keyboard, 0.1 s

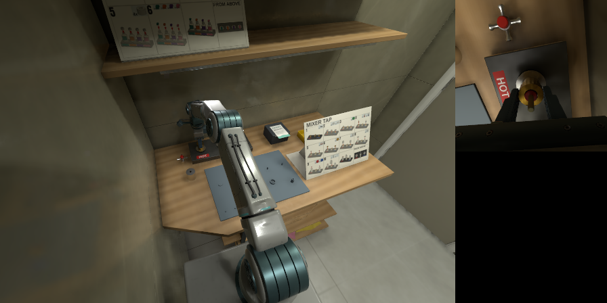R -153 689 732, 0 100 0, -19 0 98, 37. Base. Head -17 46. Camera 772, 0 72 70, 100 0 0

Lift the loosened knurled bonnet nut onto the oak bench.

> r1 q11 x10
